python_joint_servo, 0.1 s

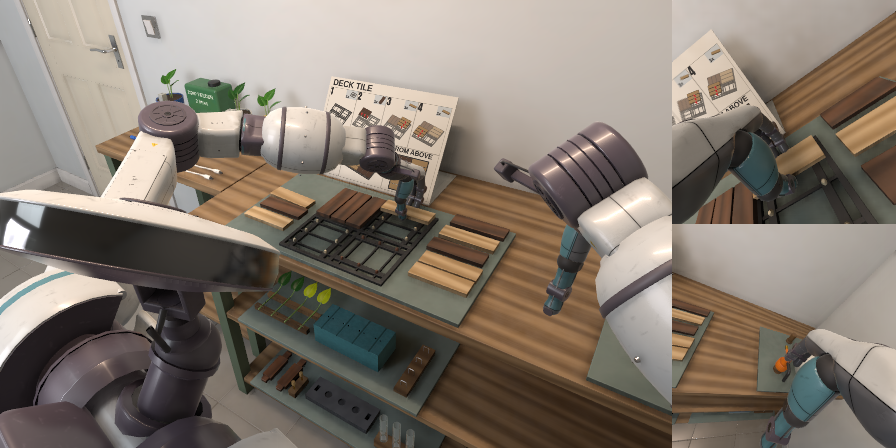R joints 135 61 -65 125 -105 105 -109, 644 -265 277, 0 0 -100, 97 -26 0, 119, tips 21 -14 152, 30 130 154, 6 130 155. L joints 143 44 -114 90 67 -57 64, 924 253 44, 2 1 -100, -99 -14 -2, 40, tips 22 -28 153, 30 -89 155, 6 -88 155. Torso joints 270. Base. Camera 56 -382 753, 56 59 -57, 70 -72 -6
right.servo_j([2.357, 1.072, -1.138, 2.178, -1.837, 1.835, -1.901])
right.gripper.move(0.119)
right.move_thumb(0.021, -0.014, 0.152)
right.move_index(0.030, 0.130, 0.154)
right.move_middle(0.006, 0.130, 0.155)
left.servo_j([2.500, 0.769, -1.989, 1.569, 1.176, -0.994, 1.119])
left.gripper.move(0.040)
left.move_thumb(0.022, -0.028, 0.153)
left.move_index(0.030, -0.089, 0.155)
left.move_middle(0.006, -0.088, 0.155)
torso.move(0.270)
base.move(0.000, 0.000, 0.000)

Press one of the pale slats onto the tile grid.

left.servo_j([2.500, 0.766, -2.002, 1.569, 1.173, -0.984, 1.128])
left.gripper.move(0.025)
left.move_thumb(0.023, -0.039, 0.152)
left.move_index(0.030, -0.082, 0.154)
left.move_middle(0.006, -0.085, 0.154)
